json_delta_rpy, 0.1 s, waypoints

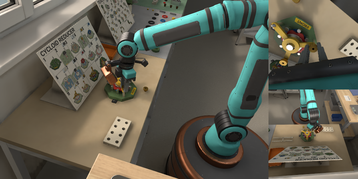R 623 83 809, 0 0 -100, -64 77 0, 24. Camera 461 851 1465, 11 -76 -64, -97 -23 10

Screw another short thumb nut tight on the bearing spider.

{"arm": {"position": {"x": 0.1, "y": -0.3, "z": 0.7}, "rotation": {"roll": -0.1, "pitch": 0.1, "yaw": -59.9}, "grip": 0.00}}
